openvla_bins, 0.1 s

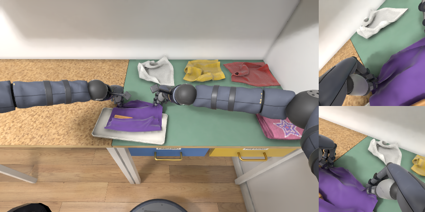R -13 -15 705, -41 56 72, -8 -81 59, 0, tips 14 43 125, 22 54 127, 4 53 127, -13 47 122, -27 49 109. L -188 -13 750, -2 62 79, -18 77 -61, 0, tips 14 -41 125, 20 -52 126, 3 -50 126, -13 -47 122, -27 -49 109. Base. Head 5 52. Camera 1400, 0 -62 -79

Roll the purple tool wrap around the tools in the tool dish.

128 128 127 128 128 128 0 128 128 128 128 128 128 128 128 128 128 128 128 128 128 128 128 127 124 129 130 126 0 128 128 128 128 128 128 128 128 128 128 128 128 128 128 128 128 128 128 128 128
